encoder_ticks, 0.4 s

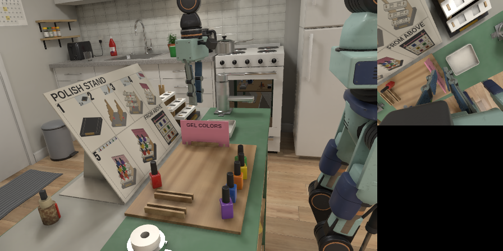R joints -16 37 -2 103 2 40 29, 513 118 157, 1 0 -100, -28 -96 0, 22. Torso joints 442. Base. Camera 271 905 376, 31 -88 -35, -95 -30 -8
1870,2470,2021,3219,2070,2499,2374,22,442,0,0,2048

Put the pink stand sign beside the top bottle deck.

1848,2506,2062,3258,2029,2426,2293,22,442,0,0,2048
